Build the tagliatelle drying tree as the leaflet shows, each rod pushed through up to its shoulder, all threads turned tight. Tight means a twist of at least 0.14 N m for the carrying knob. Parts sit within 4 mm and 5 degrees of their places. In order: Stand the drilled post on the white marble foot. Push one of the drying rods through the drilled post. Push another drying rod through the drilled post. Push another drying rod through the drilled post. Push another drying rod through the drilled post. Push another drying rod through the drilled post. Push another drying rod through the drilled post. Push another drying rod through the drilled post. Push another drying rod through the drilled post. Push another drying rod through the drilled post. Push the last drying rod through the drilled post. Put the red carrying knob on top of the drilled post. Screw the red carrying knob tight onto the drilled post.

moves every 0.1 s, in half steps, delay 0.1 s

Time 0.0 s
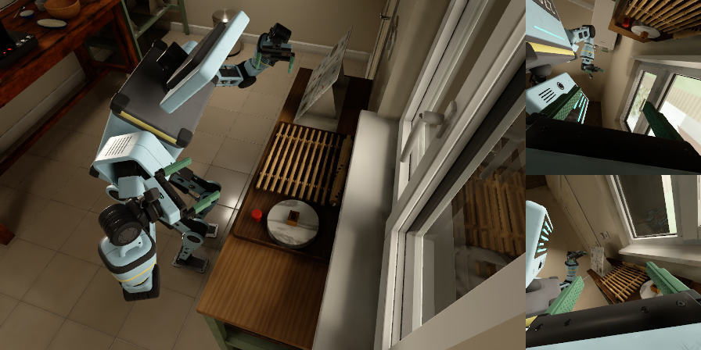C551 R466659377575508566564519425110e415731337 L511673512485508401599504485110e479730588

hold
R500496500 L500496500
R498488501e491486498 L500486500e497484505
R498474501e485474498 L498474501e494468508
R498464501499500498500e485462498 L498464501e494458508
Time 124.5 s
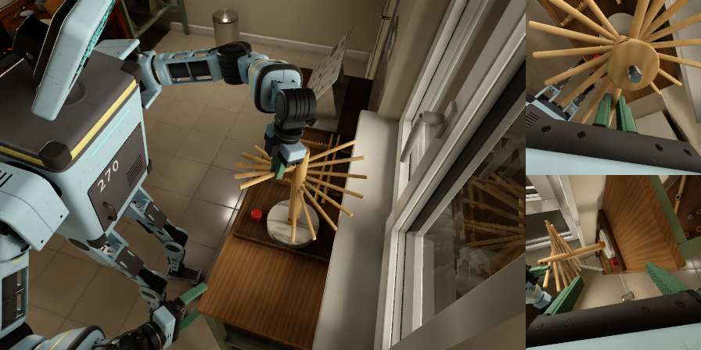C551 R461716320563538568474593473110e351707291 L510667383484598492545500410012e484629455

L500500500500500502510
hold
hold
hold
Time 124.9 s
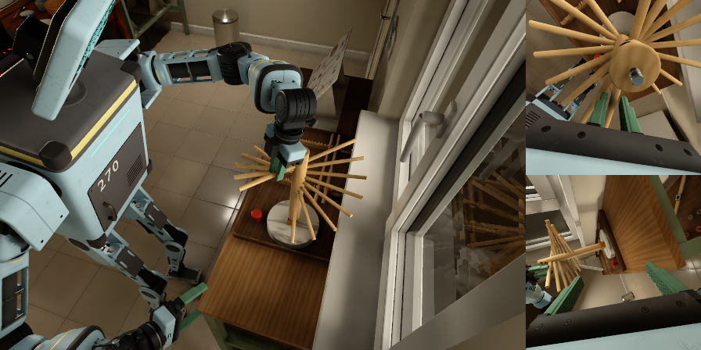C551 R461716320563538568474593473110e351707291 L510667383483598491545500410022e484630455

L500498500
L502486500
L504472506498500498500
L499468528492496496500
L495474552486490494495
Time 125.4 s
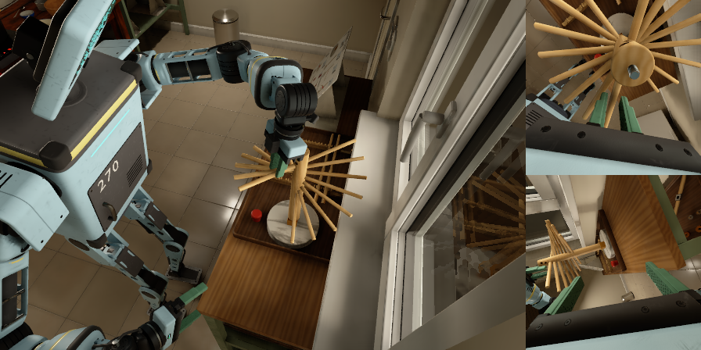C551 R461716320563537568474593473110e351707291 L510663384484598490545498411022e484628455

L502494578482486494500e501510618
L512512594478486494500e493524634
L522526603474486495500e481540638
L528530599474486495500
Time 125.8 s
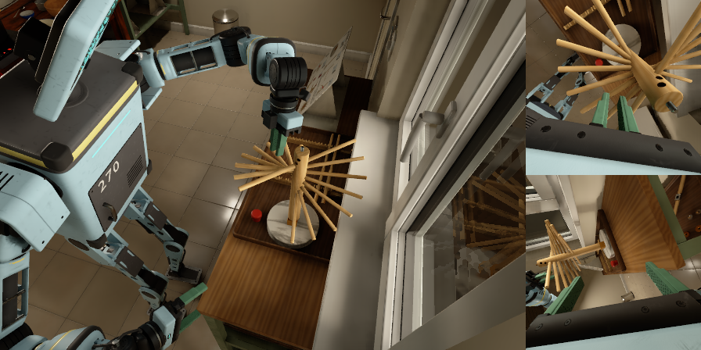C551 R461716320563538568474593473110e351707291 L511663402491596474553483417017e484631479

L534540595474486495500
L538546593474486495500
L546548589474486493500
L552554583476486493500
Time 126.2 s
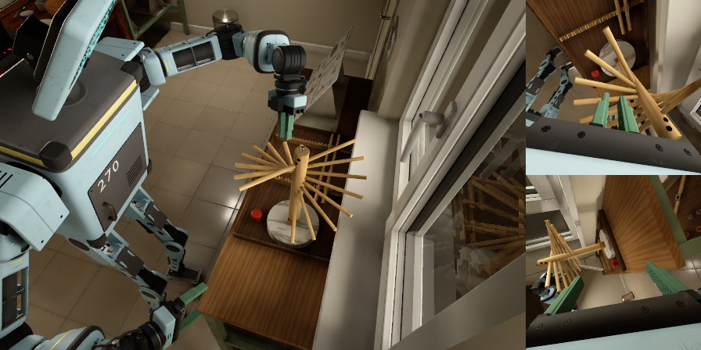C551 R461716320563538568474593473110e351707291 L519671423499589455560465429017e475641505

L558560577476486491500e457532559
L562566569478486488500
L565572559480484486500
L565582549482482486500
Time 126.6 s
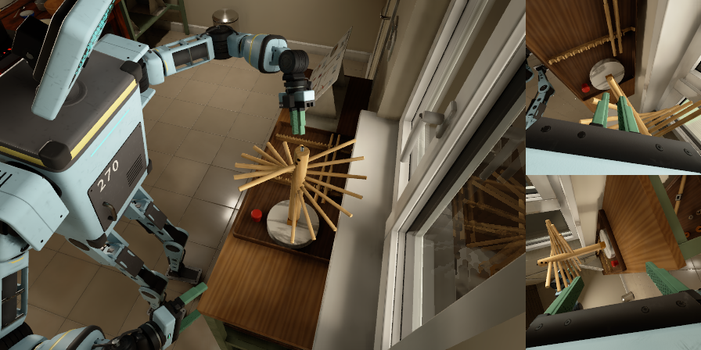C551 R461716320563538568474593473110e351707291 L532685439511580441564449443017e466649518

L565586537486480484500
L561592525488478484500
L554598509488478484500
L544602497488478484500e500546488
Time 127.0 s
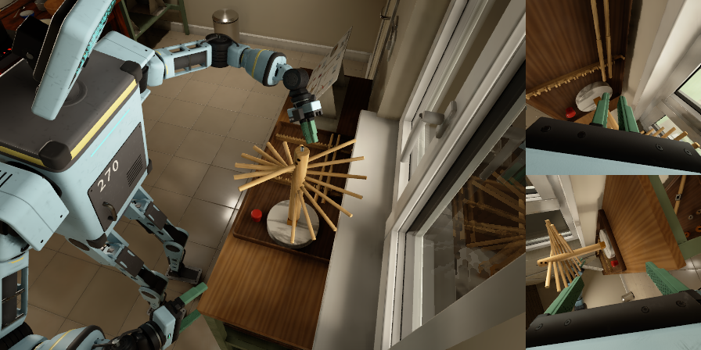C551 R461716320563538568474593473110e351707291 L546705447529571435565436459017e463658521

L532600485488480486500e502546482
L521598474488482488500
L513584470488486490500
L505566470490490492500
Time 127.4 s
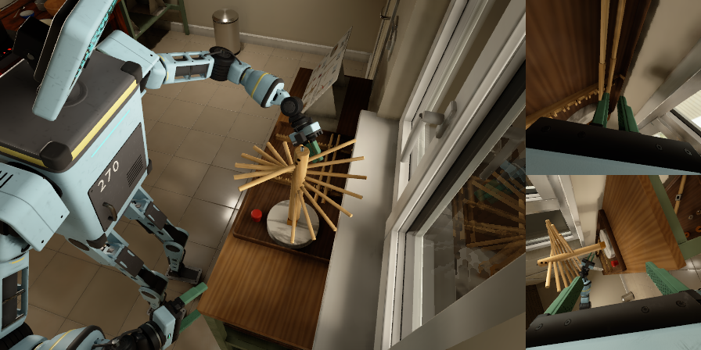C551 R461716320563538568474593473110e351707291 L552727444545561435562426474017e463669517

L503542474494494494500
L502522482496496498500
L500510490
hold
